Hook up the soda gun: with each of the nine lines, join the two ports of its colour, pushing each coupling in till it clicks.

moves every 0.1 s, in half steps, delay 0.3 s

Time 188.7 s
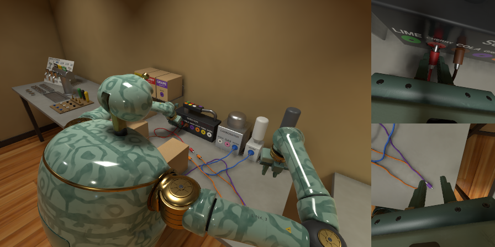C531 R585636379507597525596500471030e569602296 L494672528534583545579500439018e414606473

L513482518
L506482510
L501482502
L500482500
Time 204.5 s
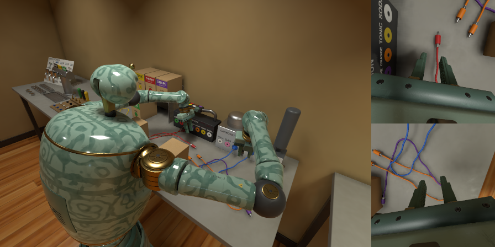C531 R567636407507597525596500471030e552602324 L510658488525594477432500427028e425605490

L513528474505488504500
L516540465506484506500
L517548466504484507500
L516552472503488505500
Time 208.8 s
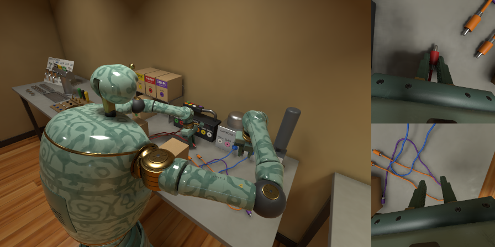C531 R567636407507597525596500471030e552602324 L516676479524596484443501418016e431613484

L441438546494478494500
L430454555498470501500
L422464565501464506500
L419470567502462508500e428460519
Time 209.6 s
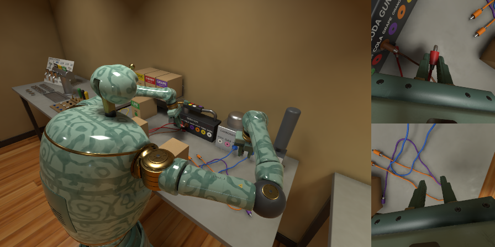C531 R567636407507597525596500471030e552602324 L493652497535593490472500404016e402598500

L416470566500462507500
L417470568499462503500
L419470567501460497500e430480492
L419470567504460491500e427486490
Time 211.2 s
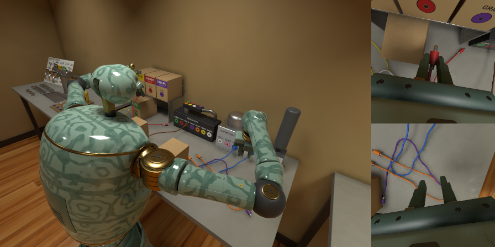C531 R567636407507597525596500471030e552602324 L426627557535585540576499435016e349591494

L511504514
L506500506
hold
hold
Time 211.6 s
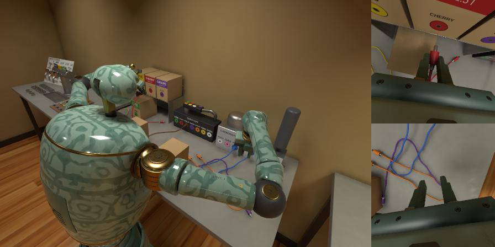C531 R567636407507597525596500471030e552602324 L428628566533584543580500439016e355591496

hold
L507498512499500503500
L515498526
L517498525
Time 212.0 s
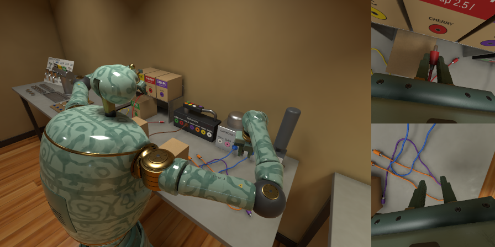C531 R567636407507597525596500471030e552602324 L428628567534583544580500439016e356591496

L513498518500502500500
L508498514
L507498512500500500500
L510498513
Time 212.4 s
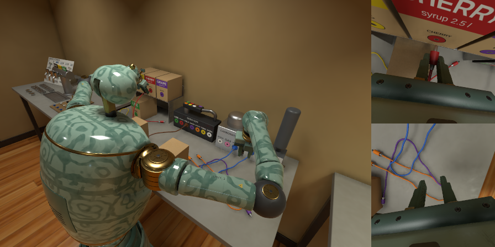C531 R567636407507597525596500471030e552602324 L431628572533584543579500439016e361590498

L510498513
L507500508
L505500504
L504500502
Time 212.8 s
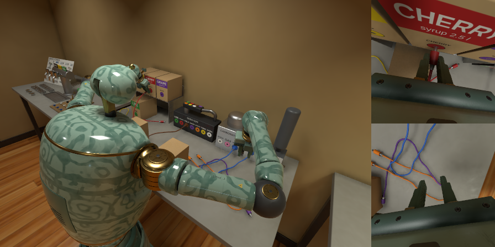C531 R567636407507597525596500471030e552602324 L433628575533584542579500439016e366590499

hold
L504500502
L508500509
L513500513
L516500519
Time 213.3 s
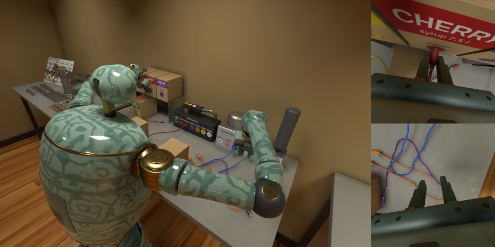C531 R567636406507597525596500471030e552602324 L434628575533584543579500439016e367590499

L518500522
L516500519
hold
hold
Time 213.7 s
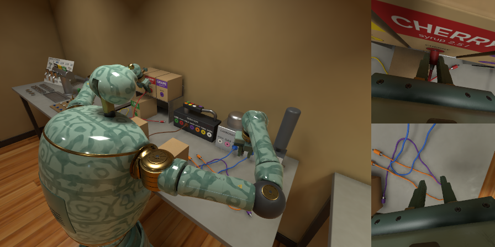C531 R567635406508597525596500471030e552602324 L435628577532585542579500439016e370590500

hold
hold
L505500504
L500500496
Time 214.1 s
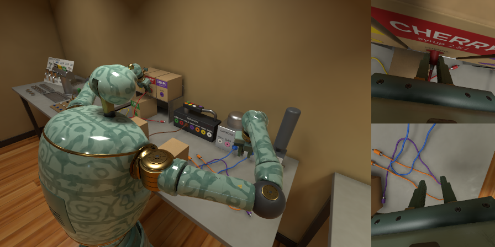C531 R567635406508596525596500471030e552602324 L435628577532585541579500439016e372590500

L499500494
hold
hold
hold
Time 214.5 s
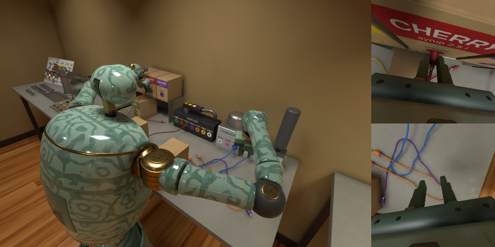C531 R567636407507597525596500470030e552602324 L435628577532584543579500439016e369590500

L499498498500500500500 B500500500
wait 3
L499498498500500500512
L498498497
L497500495
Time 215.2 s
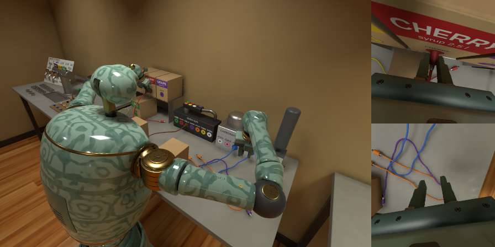C531 R567636407507597525596500470030e552602324 L435628577533584543579500439016e369591500

L498500497
hold
hold
L498498497
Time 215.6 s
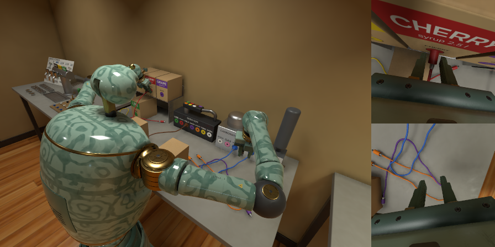C531 R567636406507597525596500470030e552602324 L435628576533584543579500439028e368591500

L493494492
L489488486
L480482475497500502500
L472480461491502505500
L467480448486504508500
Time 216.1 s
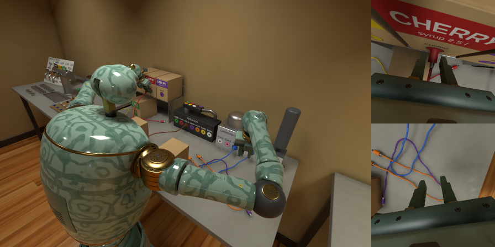C531 R567636407507597525596500470030e552602324 L434628576533584543579500439028e367590500

L471490438480508514500
L481506437476516521500
L498524438473524525500
L520540444475534524500
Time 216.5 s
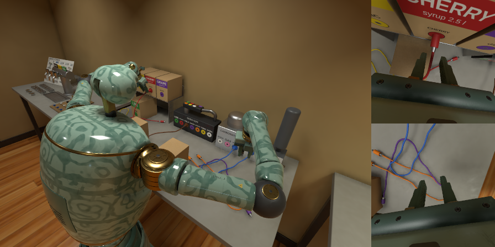C531 R567636407507597525596500470030e552602324 L429624568530587538578500438028e361589498

L536552451481540518500
L545556455492544507500
L546554459503542494500e496526505
L541546467508536482500e476524498
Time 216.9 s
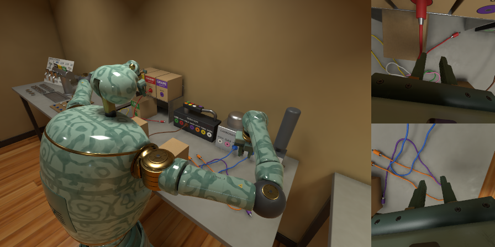C531 R567636406507597525596500470030e552602324 L428629555519597518566501425028e364587498

L538536473510530478500e473528497
L525524480508520482500
L514514489504512486500
L507506496
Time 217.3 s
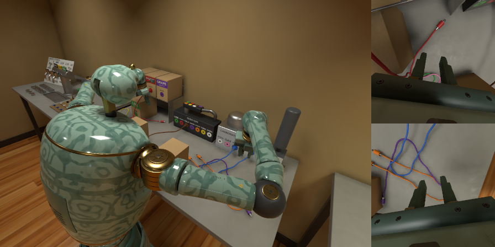C531 R567636407507597525596500470030e552602324 L438641546526596511540500408028e365592499

hold
L499498498500500500500
hold
L500502500
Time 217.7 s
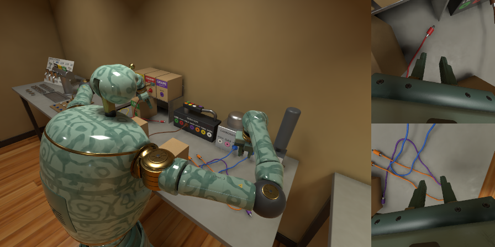C531 R567636407507597525596500470030e552602324 L442644544536593511530500405028e361596499

L505514504501500497500
L512528509503500494504
L521548516505500488500
L528562520505500485503
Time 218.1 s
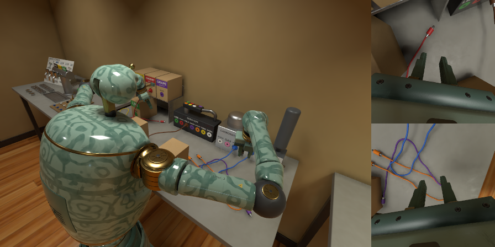C531 R567636406507597525596500470030e552602324 L442645544536592511530500405028e361596499

L532572523505500485500
L535574524505500485500
L534570522506500487500
L534566517504500491500e534534506
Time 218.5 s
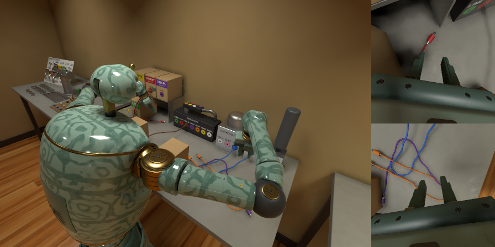C531 R567636407507597525596500470030e552602324 L448656548544589514530500405035e363602500

L531560514501500495500e538528505
L529550510e539526503
L525538506502500499500e532522500
L516528504e523516500
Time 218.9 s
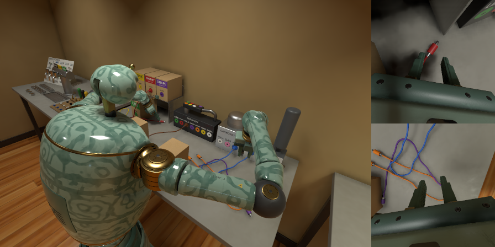C531 R567636407507597525596500470030e552602324 L455672552551585516530500405035e369611501

L509520504
L505510501
L503502501
L502502499500500500464
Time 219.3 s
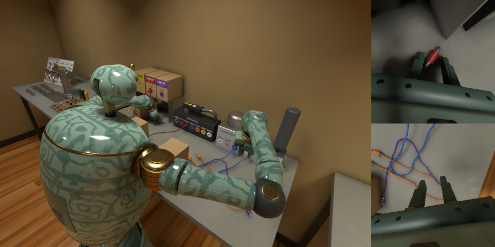C531 R567636406507597525596500470030e552602324 L460680554551584516530500405035e377615501

hold
hold
hold
hold
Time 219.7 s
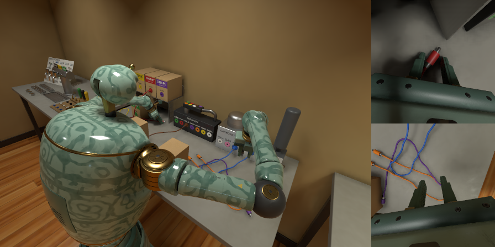C531 R567636406507597525596500470030e552602324 L460680554551584516530500405020e378616501

hold
L495498496500498500500
L491492489
L486480480500494500500
L486470469500488500500
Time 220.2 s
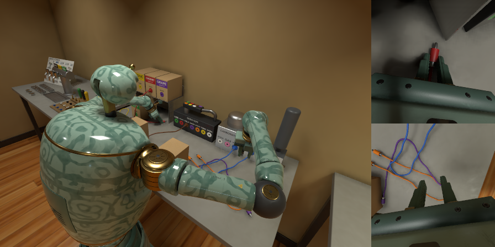C531 R567636406507597525596500470030e552602324 L460680554552584516530500405016e378616501

L495470456500482500500
L511470447499476503500
L527472440498470504500
L540476434498466504500
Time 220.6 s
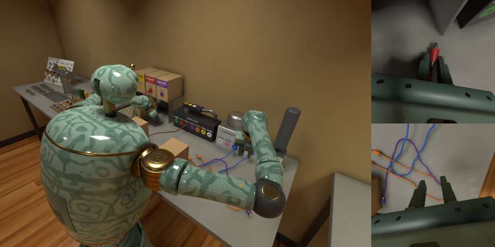C531 R567636407507597525596500470030e552602324 L458676548550584520537500407016e372613501

L547480438497466502500
L551484442498468501500e557478506
L557490448500472500500e565482503
L559496451501474497500e570492500
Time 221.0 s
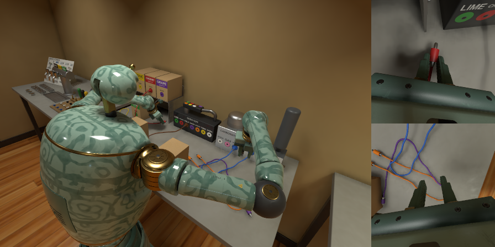C531 R567636406507597525596500470030e552602324 L464671535542586530557501418016e372606502

L558498456501476497500
L556498462502480496500
L553500476503486498500
L544502488502490499500
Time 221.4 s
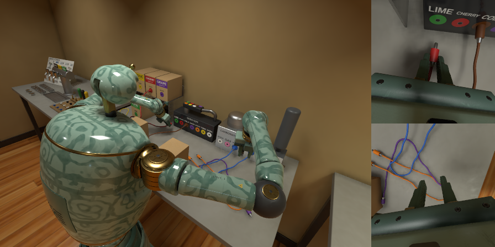C531 R567636407507597525596500470030e552602324 L477669524536585538573500431016e386603502

L530500496
L517500501
L508500502
hold
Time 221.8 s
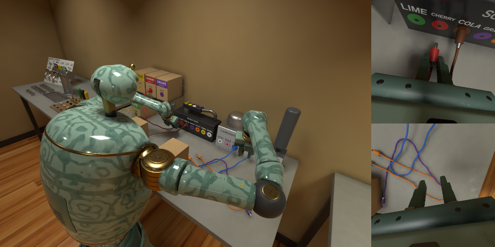C531 R568636407507597525596500470030e552602324 L488670519533584543579500439016e400604501

hold
hold
hold
hold
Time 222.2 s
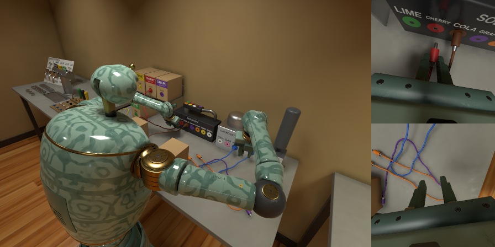C531 R567636407507597525596500470030e552602324 L489670520533584543579500439016e402604500

hold
L499498498500498500500
L500496507
L501494521
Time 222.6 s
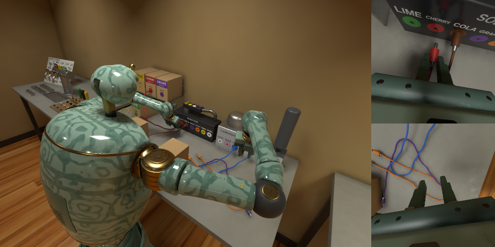C531 R567636406507597525596500470030e552602324 L489670520533584542579500439016e402604500

L504494526
L508496521
L509498515
L509498511
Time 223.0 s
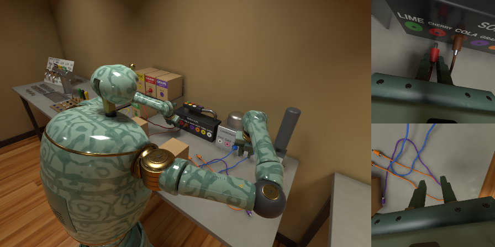C531 R567636406507597525596500470030e552602324 L489669523532584543580500439016e402604500

L509498511
L509498511
L507498508
L503498505
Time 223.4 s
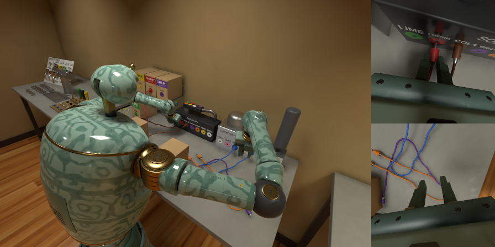C531 R567636406507597525596500470030e552602324 L492669526532584543580500439016e404605500

hold
hold
L506498510
L510498517
L512498521
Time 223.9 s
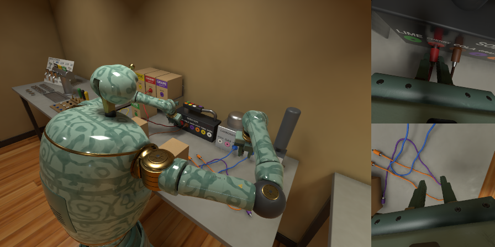C531 R567636406507597525596500470030e552602324 L493669527532585542580500439016e405605499

L513498522
L514500524
hold
hold
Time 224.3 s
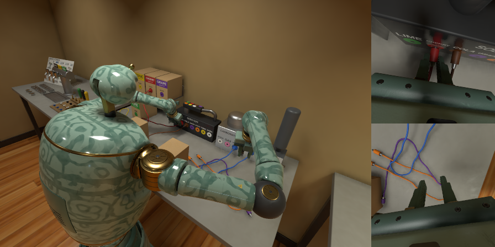C531 R567635406508597525596500470030e552602324 L493669528532585541579500439016e407606499

hold
hold
L501498506e497492502
L496498498
L495498496
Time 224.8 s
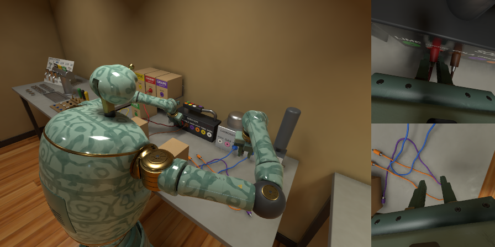C531 R567635406508597525596500470030e552602324 L494669529531586541579500439016e408606498

hold
hold
hold
L499498498
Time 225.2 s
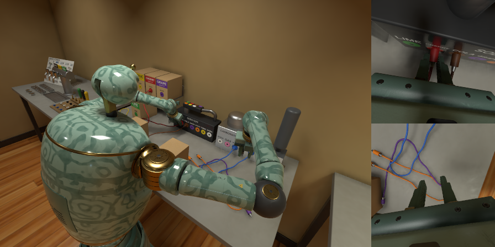C531 R568636407507597525596500470030e552602324 L494669529532584543579500439016e407605499

hold
hold
hold
L499498498
hold
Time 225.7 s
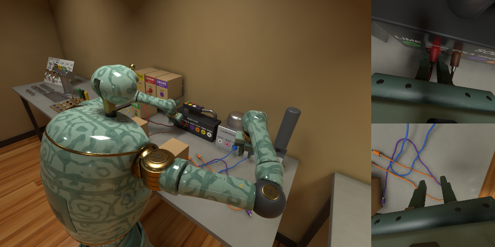C531 R568636407507597525596500470030e552602324 L494669529533584543579500439016e407605499

hold
hold
L499498498500500500512
L497498499
L496498498
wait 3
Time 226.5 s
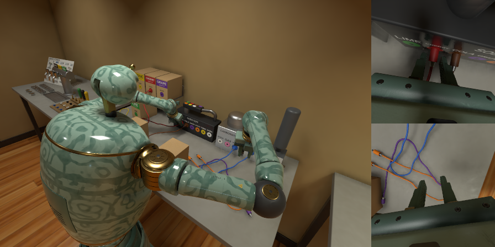C531 R567636406507597525596500470030e552602324 L494669529533584543579500439028e407605499

hold
R493502504500496500500 L498496497
R485506514500492500500 L494490494
R472514528502482499500 L488478488498500501500
R458524543503472498500 L483468480
R445532556504464500500 L476458468495500503500
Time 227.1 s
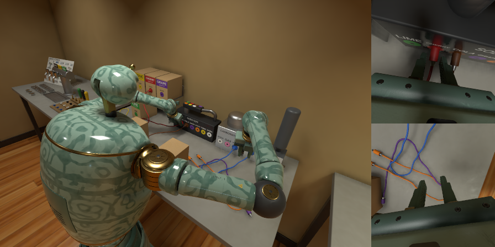C531 R567636407507597525596500471030e552602324 L494669528533584543579500439028e406605499

R433538568504458500500 L467450457491500505500
R429540572504456500500 L453446456489500509500
R427542573504454500500 L438448458487504510500
R427542573505452501500 L427456471487506510500
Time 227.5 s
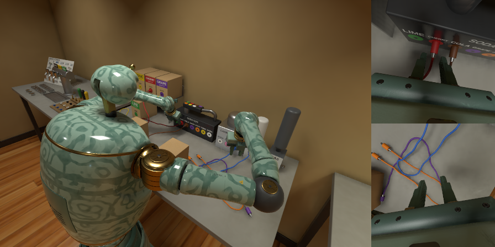C531 R558641416502596528600500491030e554604330 L490662524532586541579500439028e402600500

R426542572505454501500 L416464487489510509500
R433540568504458502500 L405468500491512508500
R440534559503462501500 L399472511492514507500
R454524544503470501500 L398474516492514507500
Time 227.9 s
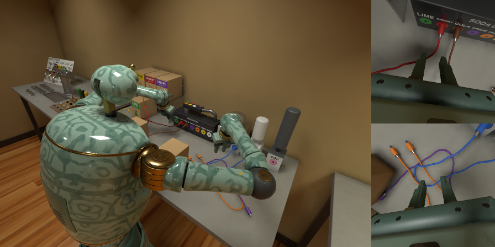C531 R543651432492595530597500526030e556610345 L477652516527590533578500437028e391593501

R471516529503480501500 L398474516492516507500
R485508514503490501500 L397474514494516506500
L395476516494514506500
L396476517494514506500
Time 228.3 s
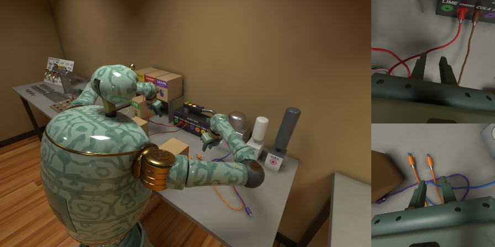C531 R530658445483594528586500552030e555616359 L456646517526593526571500430028e370591500

R500498500 L398474516495516508500
L408476513495514508500
L418480514495512508500
L437484512496508505500
